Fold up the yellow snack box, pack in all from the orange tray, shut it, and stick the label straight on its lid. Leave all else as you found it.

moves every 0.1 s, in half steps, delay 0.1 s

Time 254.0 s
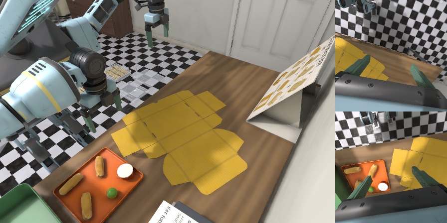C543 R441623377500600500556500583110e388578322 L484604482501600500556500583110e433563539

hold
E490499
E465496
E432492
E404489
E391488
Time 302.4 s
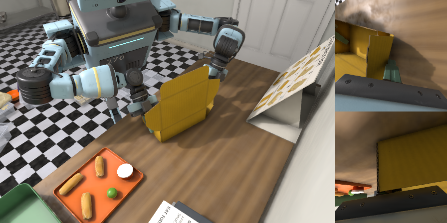C543 R478652389535577447584500555006e391593387 L533643430464590474574544550000e569608518

L511504506497498501500
hold
hold
L492500494491500513528
L482502486481498524540
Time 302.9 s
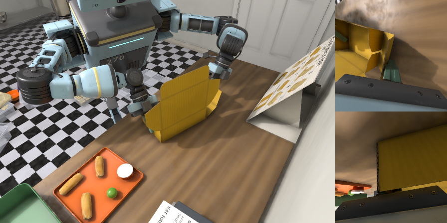C543 R478652389535577447584500555006e391593387 L537644433463588471573547550000e570609524

L473504482475496526540
L466500475475494521536e499518520
L464492470481488506500e500502504
L463482467485484490505
L465484468486480479500
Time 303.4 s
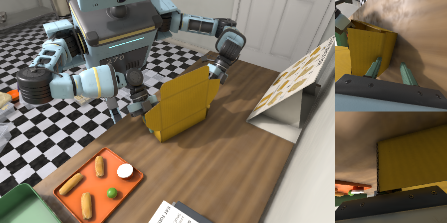C543 R478652389535577447584500555006e391593387 L530643428452573452561567542052e570613529

L467494469488478471494
L469502473490480463500
L474508475495482457500
L489512483500486457500
L503516490503490459494
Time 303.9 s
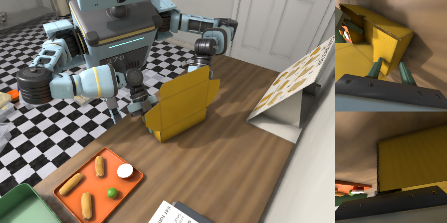C543 R478652389534577447584500555006e391593387 L521641420485577438571552548046e569610519

L509518496507492461500
L511518497509494462492e486486452
L510520498510496464500e484486453
L512522499509498466489
L513520498507498465500
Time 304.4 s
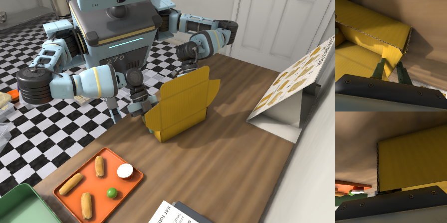C543 R478652389534577447584500555006e391593387 L523645418518580443581521555033e565607506

L513516498506498467485
L508512497504500479500
L508510497
L506512497
L505514498
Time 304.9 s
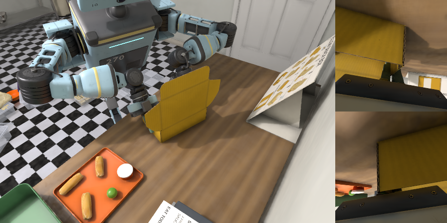C543 R478652389534577447584500554006e391593387 L524648418536576446583500556006e562607499

L505516498502498501497
hold
hold
L505524498502498501507
R500506500 L504534497
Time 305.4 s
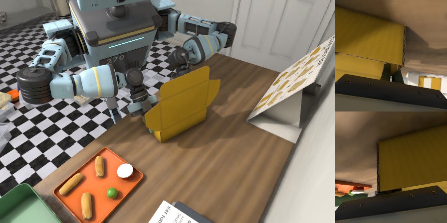C543 R478652389534577447584500554006e391593387 L524648418536576446583500556006e562607499

R500518500 L504544497
R503528499 L502548501
R501530498 L502542501e498512499
L503540499
L503534499
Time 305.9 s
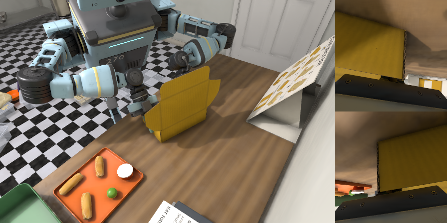C543 R478652389534577446584500554006e391593387 L525652418536576446583500556007e562609499

hold
R501528498498498499522 L503530499500498500522
R500512500 L502512501500500500500
R499488502 L500488504
R494448512500498500500e489464503 L494450512499500502500e501496503
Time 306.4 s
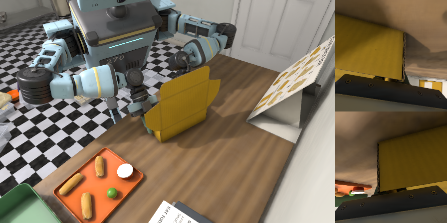C543 R478652389534578447584501555027e391593387 L525652418535578448583499555029e562608498

R484414521504498502500e483442507 L486418522503500504500e504454502
R474408520511500506500 L487412529504500505500e504434505
R463422506519500512500 L493414530505500507492
R445454476530500520500 L507430538507502517500
R429484450542500527500 L524442544506504528485
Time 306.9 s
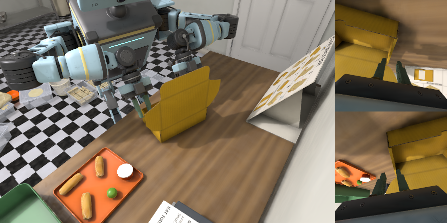C543 R471632392528585456583501555028e385580389 L522631425530582451583502555022e563598500

R429498436546500528500 L531450548506504532500
R440502428542500527514 L535452550506504532495
R460506416528500519500 L537452551506504532500
R477508407511500508524 L537450551505504534493
R493512401 L537450551505504534500
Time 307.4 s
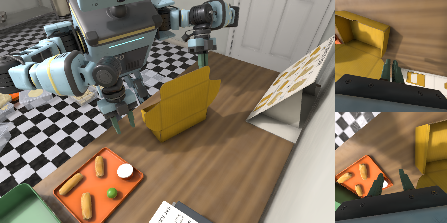C543 R456632372508599488583500556049e375583388 L531617439502589454581525553000e570595522

R503514400499500502513 L534452547507504531500
R509516401 L521472529504502518500
R511516406
R505510442
R503504481
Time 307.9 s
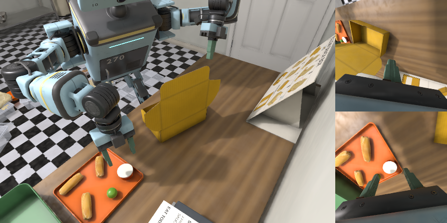C543 R456636346507599490583500556068e383587387 L537609447485589457577538551000e571595535

L499500502500500500500
hold
R501500498
hold
L501502498
